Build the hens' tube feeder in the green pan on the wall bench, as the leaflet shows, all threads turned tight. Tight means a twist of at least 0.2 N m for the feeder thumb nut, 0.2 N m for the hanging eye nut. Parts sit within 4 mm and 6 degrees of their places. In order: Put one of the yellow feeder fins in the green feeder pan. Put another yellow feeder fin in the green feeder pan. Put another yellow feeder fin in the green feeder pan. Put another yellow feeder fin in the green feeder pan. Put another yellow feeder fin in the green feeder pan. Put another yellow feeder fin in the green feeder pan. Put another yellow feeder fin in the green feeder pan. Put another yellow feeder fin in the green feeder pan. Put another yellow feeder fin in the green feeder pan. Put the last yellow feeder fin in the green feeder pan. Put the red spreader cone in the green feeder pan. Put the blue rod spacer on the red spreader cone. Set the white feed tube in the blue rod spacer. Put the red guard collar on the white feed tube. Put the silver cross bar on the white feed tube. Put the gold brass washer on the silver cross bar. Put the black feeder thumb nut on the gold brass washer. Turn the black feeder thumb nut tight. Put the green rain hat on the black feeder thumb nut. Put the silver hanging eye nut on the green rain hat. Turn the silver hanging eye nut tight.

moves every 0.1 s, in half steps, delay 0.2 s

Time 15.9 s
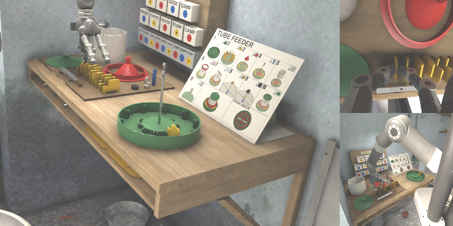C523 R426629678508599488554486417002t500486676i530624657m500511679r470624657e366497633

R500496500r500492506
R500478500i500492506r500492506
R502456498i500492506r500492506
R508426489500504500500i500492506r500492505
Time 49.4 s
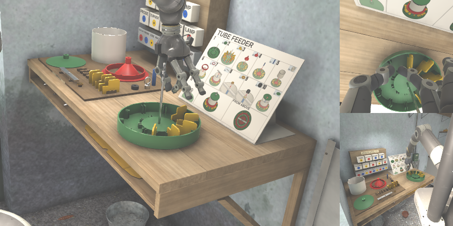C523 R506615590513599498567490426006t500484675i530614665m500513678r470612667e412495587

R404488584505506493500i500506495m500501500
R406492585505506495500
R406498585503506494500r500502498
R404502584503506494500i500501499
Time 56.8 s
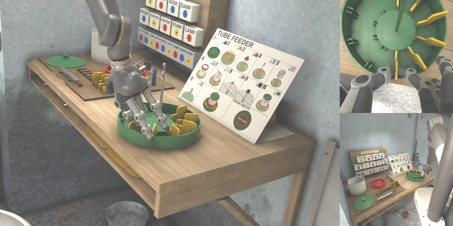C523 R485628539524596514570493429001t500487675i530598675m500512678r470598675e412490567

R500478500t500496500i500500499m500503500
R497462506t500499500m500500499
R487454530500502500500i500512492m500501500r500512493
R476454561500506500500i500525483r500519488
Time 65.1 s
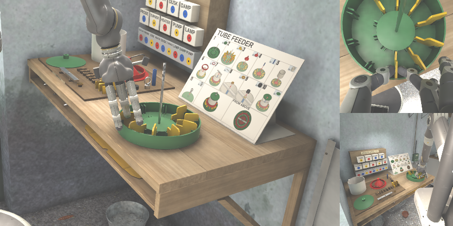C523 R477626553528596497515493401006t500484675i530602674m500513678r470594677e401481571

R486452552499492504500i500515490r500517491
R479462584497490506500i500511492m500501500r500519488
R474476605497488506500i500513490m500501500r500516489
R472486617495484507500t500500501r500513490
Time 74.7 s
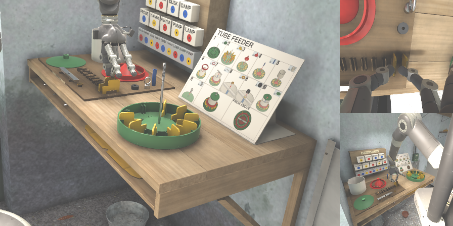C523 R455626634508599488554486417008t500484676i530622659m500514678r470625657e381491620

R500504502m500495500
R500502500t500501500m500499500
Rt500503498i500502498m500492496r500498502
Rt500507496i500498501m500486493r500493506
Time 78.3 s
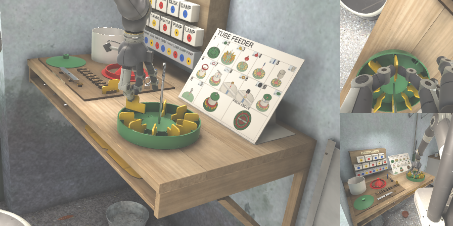C523 R480621568504600507545492589000t500488675i530599675m500510677r470595676e406484563

R500520500
R502520500
R500520500
R500514500
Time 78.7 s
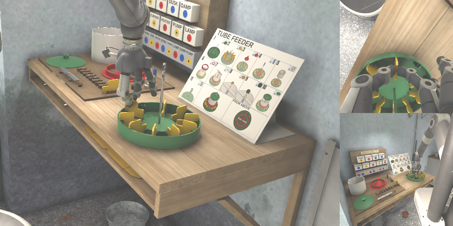C523 R480626569504600507545492589000t500488675i530599675m500510677r470595676e408486563

R500508500
R500504500
hold
hold
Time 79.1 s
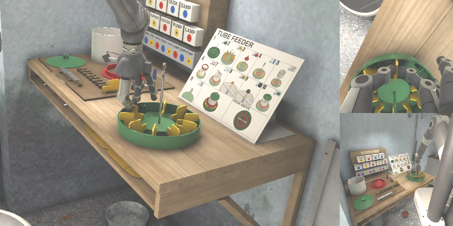C523 R480628569504600507545492589000t500488675i530599675m500510677r470595676e410487563

Rt500507497i500499500m500488495
R500498498t500503499m500496498
R500496498t500499500i500501500m500501500
R500492500t500498500i500501500m500502500
R500476502t500496500m500503500
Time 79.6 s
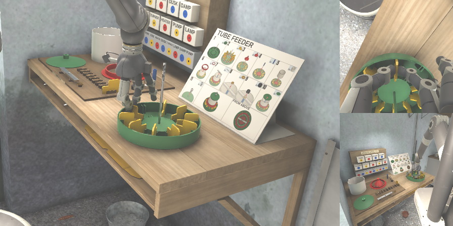C523 R480628569504600507545492589001t500487675i530598675m500512678r470595676e409487563

R497456504500508500500t500500499m500499500
R494436515502538498500t500499500m500500499
R487426530502568498500i500511493m500501500r500513493
R481440548502578500500t500499501i500518488r500517491
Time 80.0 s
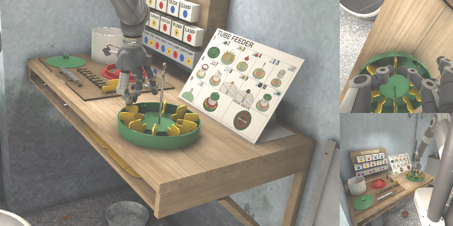C523 R479619570506600507556491582004t500485675i530599675m500513678r470595677e403482565

R476462561502576500500t500499501i500519487r500517490
R476478567500576500500i500515489r500516489
R474488575500574498500t500499500i500510492r500512491
R471498585500570498500i500506495r500511491
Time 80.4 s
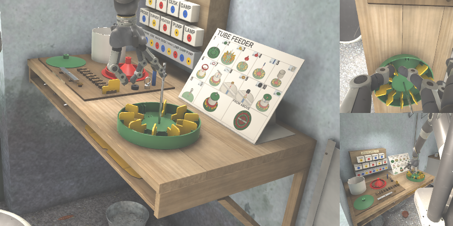C523 R475609583510599504593490536007t500484676i530618663m500514678r470613666e393476576

R469504586500568498500i500504497
R471514583500570498500r500503497e474510575
R471520581500570498500i500501499r500504496
R473524585498572498500
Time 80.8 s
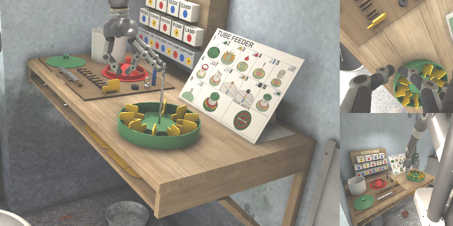C523 R468610601512599498598488482007t500483676i530625657m500514678r470621661e386476591

R472534587498576498500
R472540587500578498500
R477538571500566498500
R486530552498546498500
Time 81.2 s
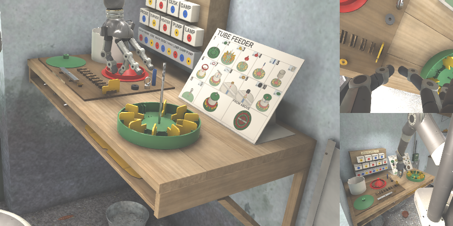C523 R462617620510599491571486431007t500483676i530624657m500514678r470621660e382484610

R492518527500526500500
R497506508
hold
hold
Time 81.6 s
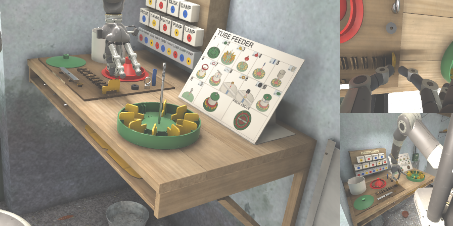C523 R459621627508599488554486417008t500483676i530624657m500514678r470621660e380489618

R500518500
R500534500
R498534502500498500500
R497524504t500504500m500497500r500504497
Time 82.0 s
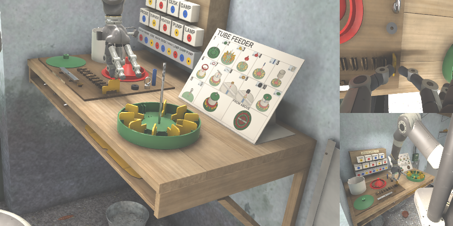C523 R459625627508599488554486417008t500483676i530624657m500514678r470621660e382491619

R497512504t500505500m500496500
R500506502m500496500
R500502500t500505500m500495500
Rt500503499i500499501m500494498r500499500
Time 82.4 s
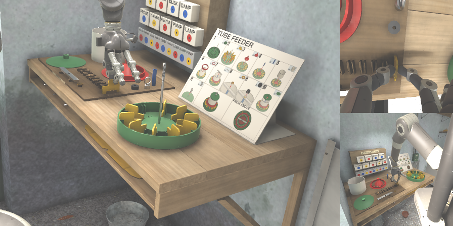C523 R459629628508599488555486417002t500487676i530624657m500512678r470624658e383493621

Rt500506497i500493506m500488494r500494505
Rt500510495m500482491r500493506
Ri500492506m500483492r500492506
Rt500511495i500492506m500483492r500492506
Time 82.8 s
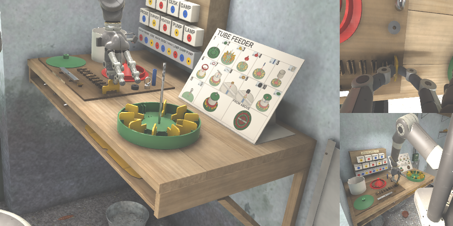C523 R459629628508599488555486417000t500487676i530620661m500511678r470620661e383493621

R500488500i500492506r500492506
R500468498i500492505r500492505
R509448481500482500500i500492505r500492505
R527432454502450502500i500492505r500492505
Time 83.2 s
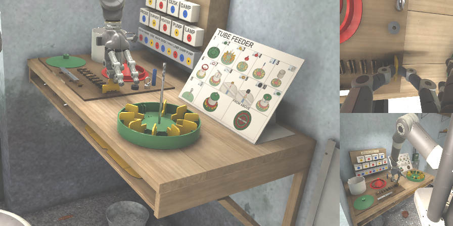C523 R459626628508599488555486418000t500488675i530611668m500511678r470611668e382491620

R541438429503432505500i500492505r500492505
R547460420503426505500i500492505r500492505
R547476420501424504500
R549488419501426504500
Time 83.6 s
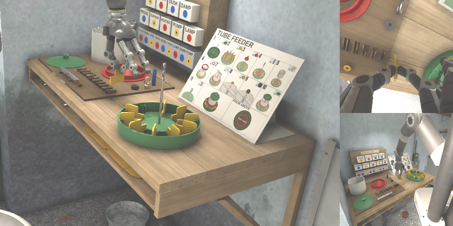C523 R467613615510599495587488451000t500488675i530602673m500511678r470601674e386481602

R554502413501430504500
R558512412500432502500
R564518413500430502500
R566522413500432502500
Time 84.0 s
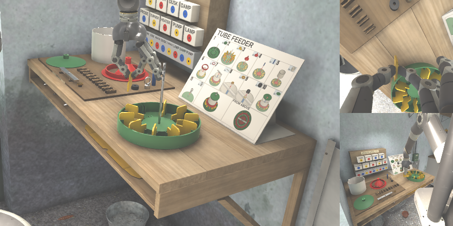C523 R479613596509600500600491505000t500488675i530598675m500511678r470598675e397481586

R554522427500448502500e550530453
R536516453500466500500e533522471
R515506480500482498500e514510486
R503502494
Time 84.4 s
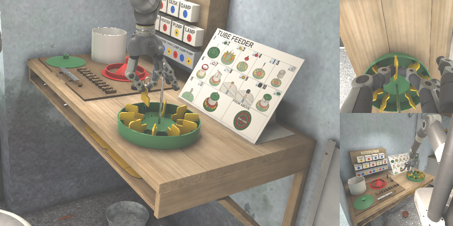C523 R491618581506600503590493544000t500488675i530598675m500511678r470598675e408488575

hold
hold
R500510500500500498500
R500520500501500496500
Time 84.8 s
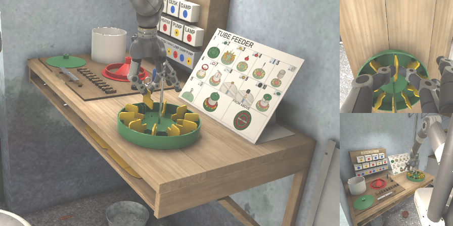C523 R491618580507600504589492546000t500488675i530598675m500511678r470598675e409488575

R498524502
R497522504
R497520504502498500500
R500520502
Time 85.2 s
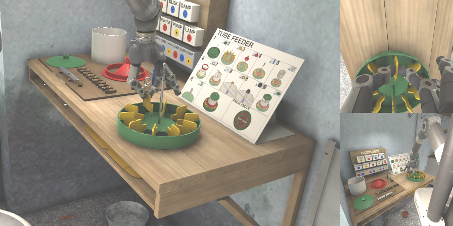C523 R491623580508600504588491546000t500488675i530598675m500511678r470598675e410489575

R500520500
R500520500
R500516498
R500510498
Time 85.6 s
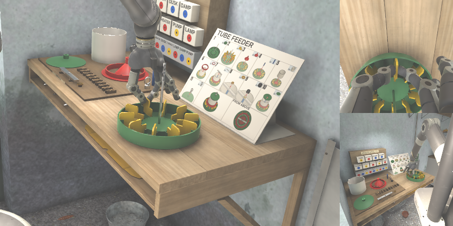C523 R491627581508600505588491546000t500488675i530598675m500511678r470598675e413492575

hold
hold
R500500500t500505498m500491497
Rt500499500m500499500
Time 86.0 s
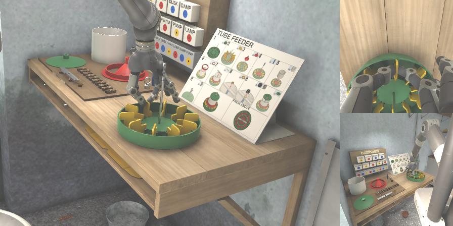C523 R491628580508600505588491546000t500488675i530598675m500511678r470598675e413492575

R500498500t500498500m500501500
R500494500t500497500m500503500
R500480500t500497500m500504500
R499464504500504500500t500501500m500500499
R494452527500522500500t500493500i500507496m500507500r500508496
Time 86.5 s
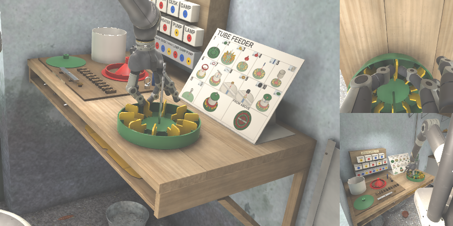C523 R491626581508600505588491546005t500485676i530598675m500513678r470598675e412491575

R488448555500544500500t500485500i500515491m500514500r500515491
R484456580502564500500i500520487r500519487
R481464596504576501500i500518487r500516488
R478474604508582501500i500512491r500512491
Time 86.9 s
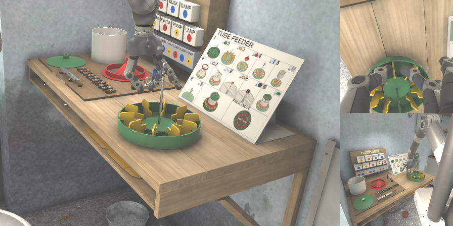C523 R489616591510599503598490516026t500475676i530611668m500524678r470610668e404486583

R475480609516586500500i500508494r500508493
R471486611521586495500r500505496
R469490611524584490500i500502498r500502498
R468494602524576486500r500504496
